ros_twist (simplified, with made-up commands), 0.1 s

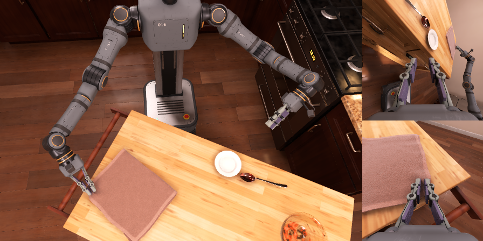R 782 -382 948, 69 44 -58, 53 -85 -1, 8. L 599 388 1016, 47 -67 -57, 3 -64 77, 30. Camera 1002 -78 1948, -44 8 -90, 11 99 3

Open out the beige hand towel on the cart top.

right_twist: {linear: {x: -0.001, y: -0.004, z: 0.003}, angular: {x: 0.00, y: 0.00, z: 0.00}}
right_gripper: {position: 0.026}
left_twist: {linear: {x: 0.000, y: 0.000, z: 0.000}, angular: {x: 0.00, y: 0.00, z: 0.00}}
left_gripper: {position: 0.030}
